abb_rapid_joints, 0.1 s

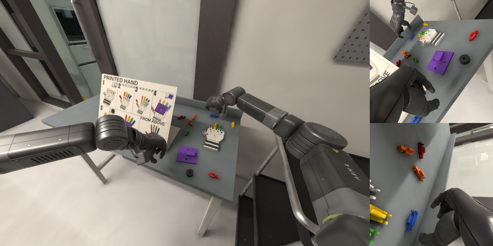R joints 89 46 -78 65 70 -44 -36, 730 -363 62, 44 -41 -80, 68 73 0, 39, tips 15 10 124, 15 84 125, 6 44 74, -10 40 66, -22 39 59. L joints 101 34 -94 113 76 -53 28, 450 -1 58, 0 0 -100, -54 84 0, 5, tips 15 -32 125, 15 -61 126, 6 -44 74, -10 -40 66, -21 -40 60. Torso joints 213. Base. Head -14 32. Camera 143 -23 471, 76 -20 -62, -24 -97 3
T_ROB_R: MoveAbsJ [88.7,45.6,-78.2,65.0,70.4,-43.5,-36.3], vmax, fine, tool0;
T_ROB_R: g_MoveTo 39.2;
T_ROB_R: Set_thumb [15.0,9.6,124.2];
T_ROB_R: Set_index [15.1,83.8,125.4];
T_ROB_R: Set_middle [6.2,43.7,74.4];
T_ROB_R: Set_ring [-9.8,40.2,66.1];
T_ROB_R: Set_little [-21.6,39.2,59.5];
T_ROB_L: MoveAbsJ [101.4,34.0,-93.9,113.3,76.5,-53.2,27.5], vmax, fine, tool0;
T_ROB_L: g_MoveTo 5.2;
T_ROB_L: Set_thumb [14.8,-32.4,124.6];
T_ROB_L: Set_index [15.3,-61.4,125.6];
T_ROB_L: Set_middle [6.3,-43.7,74.4];
T_ROB_L: Set_ring [-9.9,-40.3,66.2];
T_ROB_L: Set_little [-21.5,-39.5,59.9];
Set_torso [212.9];
Set_base [0.0,0.0,0.0];
Set_head [-13.8,31.6];

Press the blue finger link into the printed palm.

T_ROB_R: MoveAbsJ [85.1,46.9,-73.8,60.4,87.7,-40.9,-64.6], vmax, fine, tool0;
T_ROB_R: g_MoveTo 38.8;
T_ROB_R: Set_thumb [15.1,10.2,124.3];
T_ROB_R: Set_index [15.1,83.8,125.1];
T_ROB_R: Set_middle [6.1,43.8,73.9];
T_ROB_R: Set_ring [-10.0,40.5,65.9];
T_ROB_R: Set_little [-21.3,38.9,59.3];
T_ROB_L: MoveAbsJ [101.4,33.9,-93.9,113.3,76.5,-53.2,27.5], vmax, fine, tool0;
T_ROB_L: g_MoveTo 5.3;
T_ROB_L: Set_thumb [15.6,-32.5,125.0];
T_ROB_L: Set_index [15.1,-61.6,125.8];
T_ROB_L: Set_middle [6.2,-43.3,74.0];
T_ROB_L: Set_little [-21.2,-39.5,60.0];
Set_base [-0.2,0.0,0.0];
